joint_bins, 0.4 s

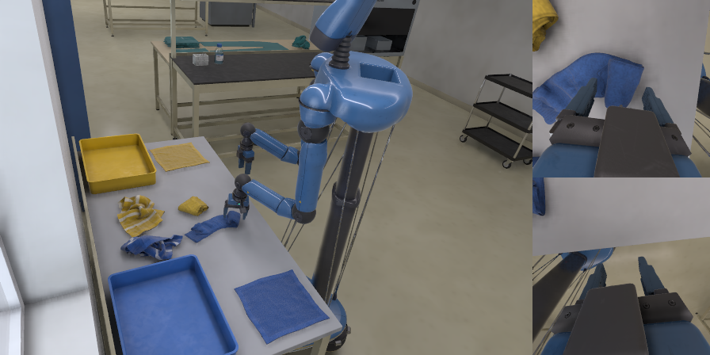R joints -2 -4 119 0 -115 -39, 395 -204 973, 0 0 -100, 66 -75 0, 59. L joints -26 -10 106 4 -84 -49, 373 57 868, 14 -14 -98, -96 -27 -10, 83. Torso joints 794. Base. Camera 77 1511 2045, 10 -84 -54, -98 -18 11

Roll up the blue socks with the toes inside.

128 128 128 128 128 128 161 128 129 114 128 141 127 226 128 128 128 128
